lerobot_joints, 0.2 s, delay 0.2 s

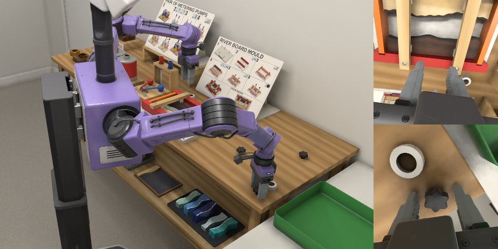R joints 126 35 27 97 -42 -60 56, 522 -273 18, 0 0 -100, -11 -99 0, 56. L joints 144 66 44 111 -37 -107 -93, 455 330 187, 0 0 -100, -30 96 0, 37. Torso joints 747. Base. Camera -120 -1261 958, 29 81 -51, 95 -32 4
{"right_j1.pos": 126.0, "right_j2.pos": 35.1, "right_j3.pos": 26.6, "right_j4.pos": 96.9, "right_j5.pos": -42.1, "right_j6.pos": -60.2, "right_j7.pos": 56.2, "right_grip.pos": 60, "left_j1.pos": 143.8, "left_j2.pos": 66.2, "left_j3.pos": 43.6, "left_j4.pos": 110.7, "left_j5.pos": -36.6, "left_j6.pos": -106.5, "left_j7.pos": -93.3, "left_grip.pos": 39, "t1.pos": 746.7, "forward.pos": 0.0, "left.pos": 0.0, "turn_left.pos": 0.0}

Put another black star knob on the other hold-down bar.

{"right_j1.pos": 125.7, "right_j2.pos": 35.2, "right_j3.pos": 26.7, "right_j4.pos": 96.9, "right_j5.pos": -42.5, "right_j6.pos": -59.9, "right_j7.pos": 56.1, "right_grip.pos": 60, "left_j1.pos": 143.7, "left_j2.pos": 66.2, "left_j3.pos": 43.6, "left_j4.pos": 110.7, "left_j5.pos": -36.6, "left_j6.pos": -106.5, "left_j7.pos": -93.3, "left_grip.pos": 39, "t1.pos": 746.7, "forward.pos": -0.1, "left.pos": 0.0, "turn_left.pos": 0.0}
